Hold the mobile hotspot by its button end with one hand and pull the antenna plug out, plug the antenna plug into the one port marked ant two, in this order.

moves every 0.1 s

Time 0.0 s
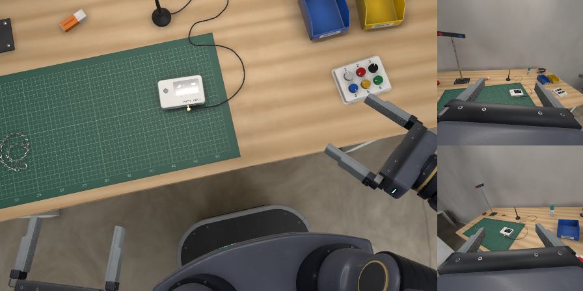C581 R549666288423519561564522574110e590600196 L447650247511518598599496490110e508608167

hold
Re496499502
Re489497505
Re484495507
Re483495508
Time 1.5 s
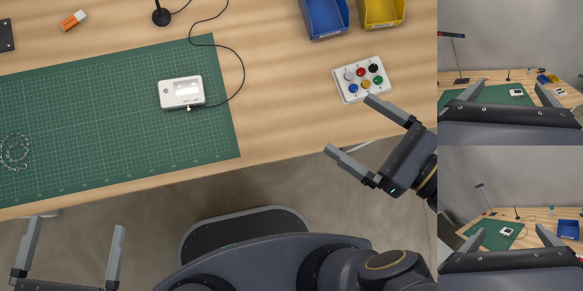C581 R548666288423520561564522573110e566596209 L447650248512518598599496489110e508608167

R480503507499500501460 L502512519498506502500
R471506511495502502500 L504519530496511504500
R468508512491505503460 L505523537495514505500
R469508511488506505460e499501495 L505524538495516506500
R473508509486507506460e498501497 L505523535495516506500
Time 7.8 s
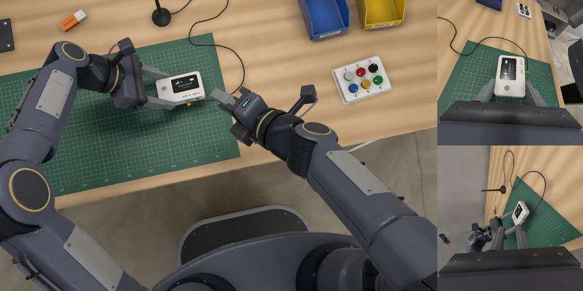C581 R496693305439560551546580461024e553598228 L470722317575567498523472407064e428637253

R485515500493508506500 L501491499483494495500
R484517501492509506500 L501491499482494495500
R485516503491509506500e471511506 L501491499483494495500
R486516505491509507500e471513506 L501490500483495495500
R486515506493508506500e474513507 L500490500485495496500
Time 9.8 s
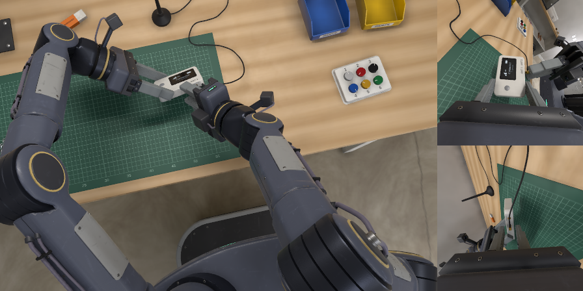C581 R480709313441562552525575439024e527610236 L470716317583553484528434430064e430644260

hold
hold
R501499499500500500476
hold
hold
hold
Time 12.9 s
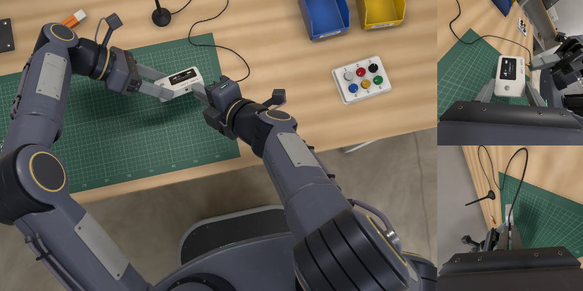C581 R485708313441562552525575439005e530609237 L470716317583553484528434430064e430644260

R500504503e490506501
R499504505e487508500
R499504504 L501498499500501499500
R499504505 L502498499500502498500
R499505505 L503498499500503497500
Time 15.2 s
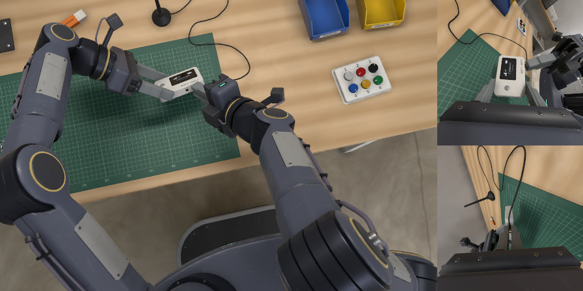C581 R485709315441562552525575439005e527611237 L470715317583553483528434430064e430644260

hold
hold
hold
hold
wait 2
R504497498
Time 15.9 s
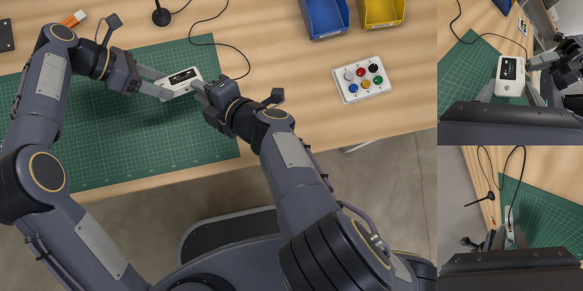C581 R485709314441562552525575439020e527611236 L470716317583553484529435430064e430644260

R507493495500500500540
R512488489500500500540 L501501499502501500500
R517483484501500500540 L501503498505501501500
R521478481501500500540 L502505498509503503500
R524475480500500500540 L501506498513504504500
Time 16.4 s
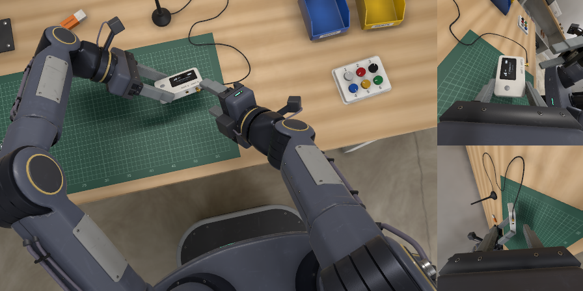C581 R491702309441562553525576440057e536604231 L470717317582556486528440425064e430643259

R525474479500500500540 L501507498515505504500
R524476479500500500539 L501507499516505504500e494493492
R520479481 L501507499517506505500
R516484486 L500506500517505505500
R512488490 L500507500517505504500
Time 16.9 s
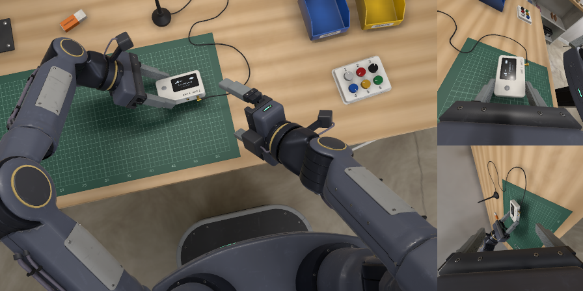C581 R503691299441562552525575439110e560596223 L470722317575566498524469408064e428638255

R507493493 L500507500517505504500
R503497497 L500507499516505504500
L501507499516505504500
L501507499513505504500
L500507499510504503500
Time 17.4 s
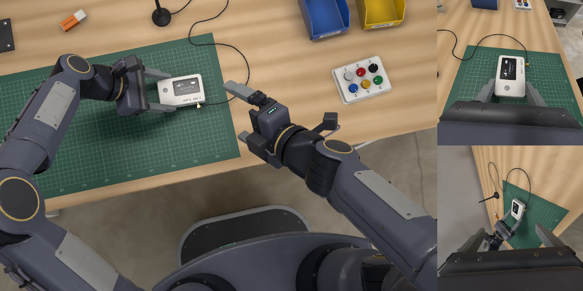C581 R504690298441562552525575439110e565595222 L470726317570570509516496401064e426636251

R501499499 L500505500
L500505500502500500500
hold
hold
L501500499
hold
L501500499500500500518
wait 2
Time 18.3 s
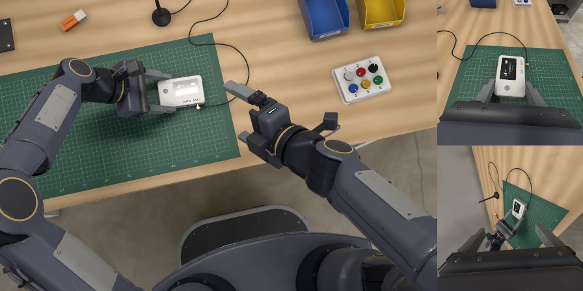C581 R504689298441562552525575439110e565595222 L470728317570570511516500401064e425636250

hold
hold
hold
L500499499500500500528
L498496499
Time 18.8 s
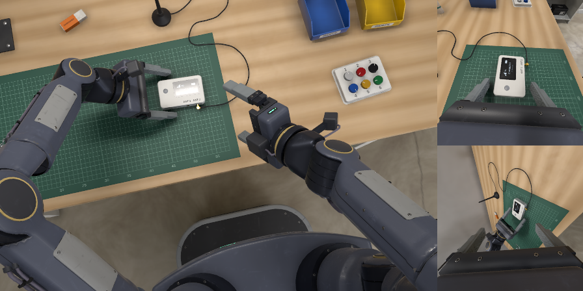C581 R504689298441562552525575439110e566595222 L470728317570570511515500401096e425637250

L495492499
L490486497
L485479494
L483472492
L485468490
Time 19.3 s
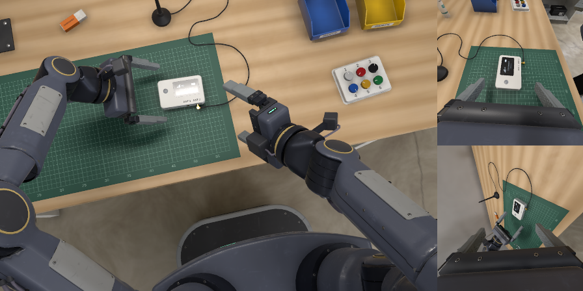C581 R504689298441562552525575439110e566595222 L464720315570570511516500401110e424632246

L489468489
L492472489
L496481491
L498487494
L500494496
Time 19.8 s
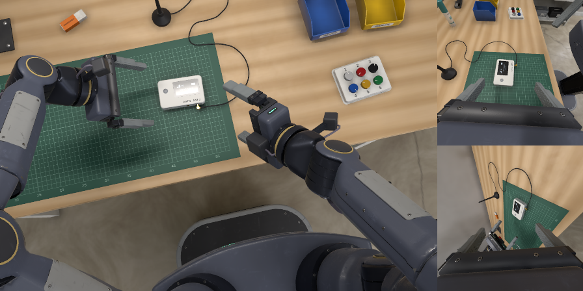C581 R504689298441562552525575439110e565595222 L460708310570570511516500401110e425625238

L501497498
hold
L501499500
hold
hold
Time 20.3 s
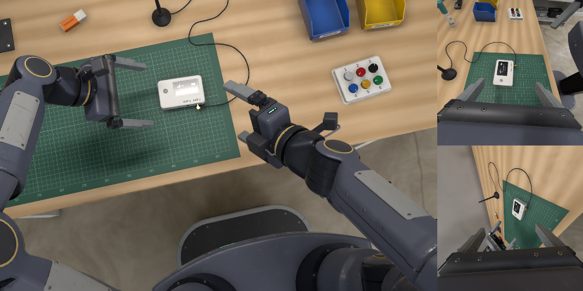C581 R504689298441562552525575439110e565595222 L460708310570570511516500401110e425624238

hold
hold
hold
hold
hold
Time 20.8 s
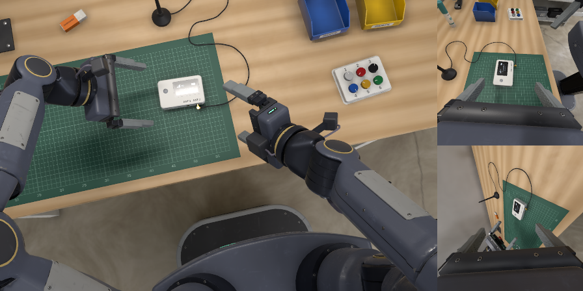C581 R504689298441562552525575439110e565595222 L460708310570570511515500401110e425624238

done
